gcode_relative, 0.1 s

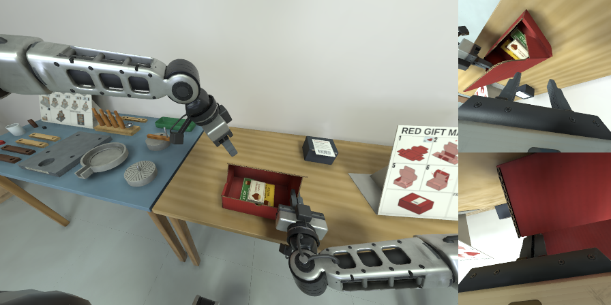R 442 -114 856, 99 -1 -15, 1 100 0, 2. L 462 106 995, 33 -32 -89, 77 64 6, 54. Base. Camera 122 20 1262, 74 18 -64, 24 -97 0

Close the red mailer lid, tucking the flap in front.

T1 G91 G1 X0.0 Y0.0 Z0.0 A0.0 B0.0 C0.0 S0.0
T2 G91 G1 X-2.9 Y-22.3 Z2.7 A6.3 B0.6 C-7.1 S54.3
